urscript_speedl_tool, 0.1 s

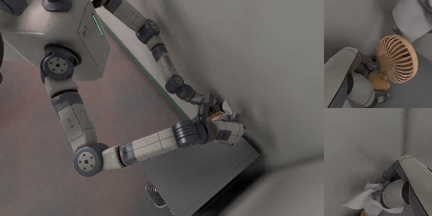R 181 649 233, 31 71 63, 90 0 -44, 0, tips 11 37 125, 16 55 126, 6 45 63, -11 43 56, -22 42 51. L 148 840 285, 25 63 -73, -96 7 -26, 21, tips 17 -22 124, 15 -72 125, 6 -45 63, -10 -43 56, -22 -41 51. Camera 855, -7 92 39, 100 7 0

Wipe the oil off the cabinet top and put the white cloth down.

speedl(in_tool([0.035, 0.030, 0.051, 0.00, 0.00, 0.00]), a=5) # right
rq_move(255) # right
set_thumb([0.000, 0.000, 0.000]) # right
set_index([0.000, 0.000, 0.000]) # right
set_middle([0.000, 0.000, 0.000]) # right
set_ring([0.000, 0.000, 0.000]) # right
set_little([0.000, 0.000, 0.000]) # right
speedl(in_tool([0.000, 0.000, 0.000, 0.00, 0.00, 0.00]), a=5) # left
rq_move(238) # left
set_thumb([0.000, 0.000, 0.000]) # left
set_index([0.000, 0.000, 0.000]) # left
set_middle([0.000, 0.000, 0.000]) # left
set_ring([0.000, 0.000, 0.000]) # left
set_little([0.000, 0.000, 0.000]) # left
